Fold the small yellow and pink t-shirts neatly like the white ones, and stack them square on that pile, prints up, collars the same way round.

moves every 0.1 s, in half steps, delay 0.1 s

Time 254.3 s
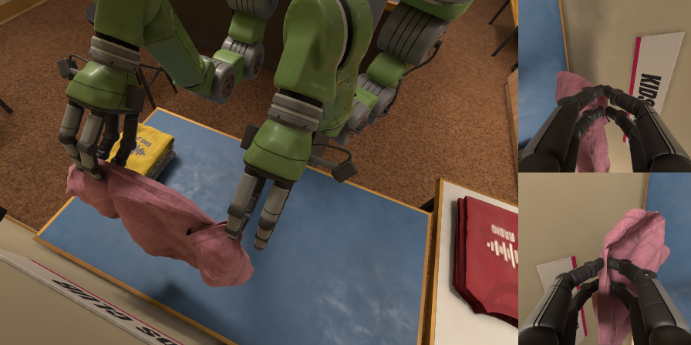C558 R448587304471572437530569566000t518494648i518510647m482506647r482489648e484606382 L507584278471572437470431435000t518503647i518494649m482493648r482508648e557601350

hold
hold
hold
R497502493 L499504494
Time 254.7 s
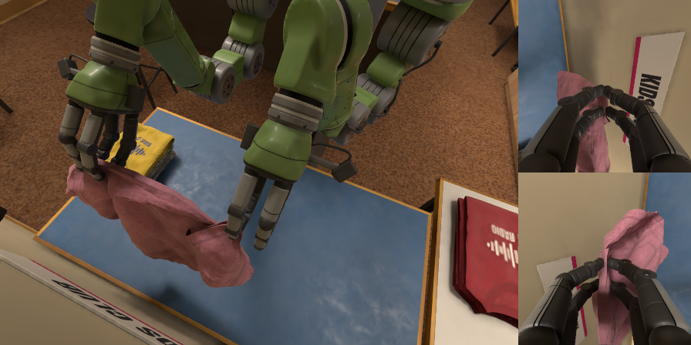C558 R448587304471572437530569566000t518494648i518510647m482506647r482489648e484606382 L507584278471572437470431435000t518503647i518494649m482493648r482508648e557601350

R493508486 L497512483
R488516479502500498500 L495520474502498498500
R485520474 L494526472504498499500
R488524479502500498500 L495530476
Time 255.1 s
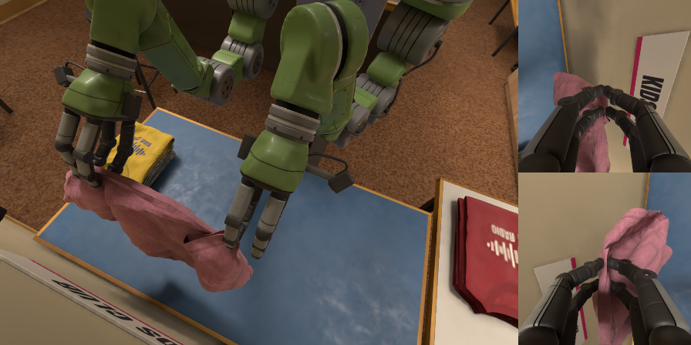C558 R447589301472573437530569566000t518494648i518510647m482506647r482489648e483607380 L506587274472573437470431434000t518503647i518494649m482493648r482508648e556602348

R492526488502500498500 L497532483502500498500
R498526498502500498500 L501532496502500498500
R503528507 L505532507
R509532516502500500500 L509534516502500500500
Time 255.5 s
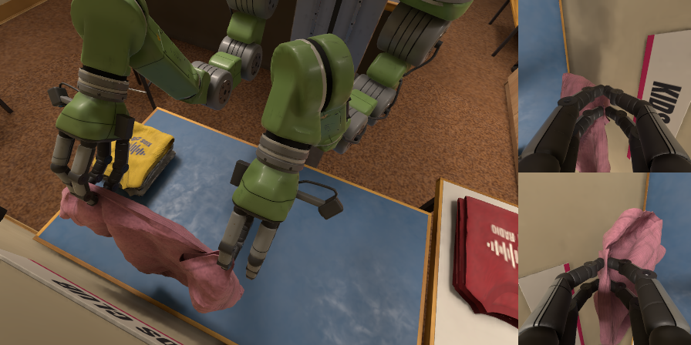C558 R445595297473575439531567568000t518494648i518510647m482506647r482489648e482608379 L505594270473575439469433432000t518503647i518494649m482493648r482508648e556605347

R512536523 L512536523502500498500
R513538527502500498500 L515538528502500498500
R514538532 L516538530502500498500
R516538532504500499500 L516538530504500499500
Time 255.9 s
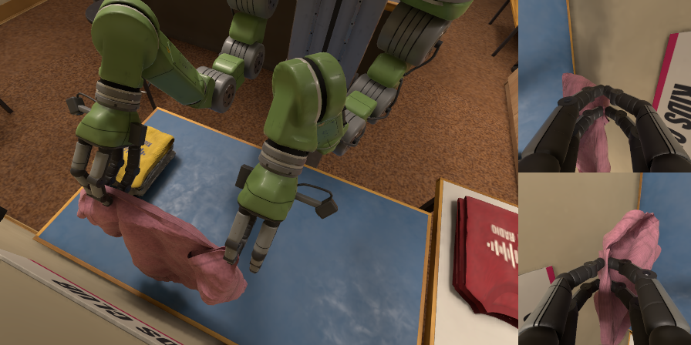C558 R446603301473575440531566569000t518494648i518510647m482506647r482489648e484615383 L507602274473575440469434431000t518503647i518494649m482493648r482508648e558612350

R516538532504500499500 L516538530504500499500
R515538534505500497500 L518540532505500497500
R517540536507500497500 L517540536507498497500
R516540538507500497500 L518540539507498497500
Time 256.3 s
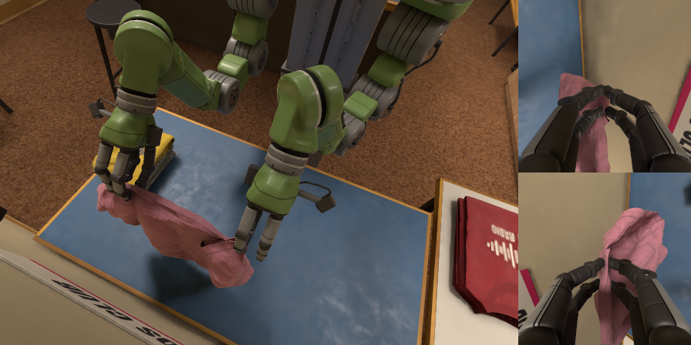C558 R449611308474577442532563570000t518494648i518510647m482506647r482489648e487622389 L510610281474577442468437430000t518503647i518494649m482493648r482508648e562619355

R518542541505500497500 L520542541505500497500
R520542543505500497500 L520542543505500497500
R520540543507500497500 L520542541507500497500
R520540543507500497500 L522540541507500497500
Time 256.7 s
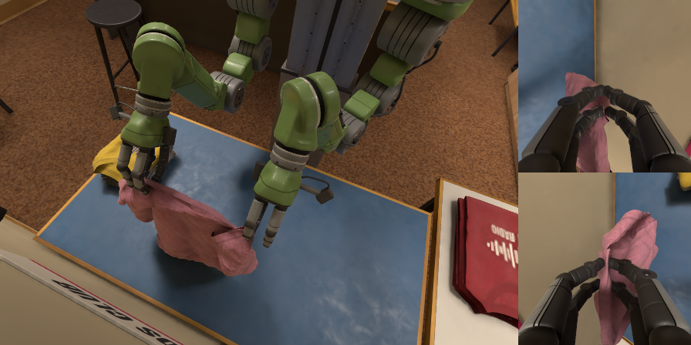C558 R453621316475580445533560573000t518494648i518510647m482506647r482489648e490628397 L513619289475580445467440427000t518503647i518494649m482493648r482508648e566625362

R520542541507500497500 L520542541507500497500
R520542541507500497500 L520542541507500497500
R518540539505500497500 L518542541505500497500
R518540539505500497500 L518540539505500497500
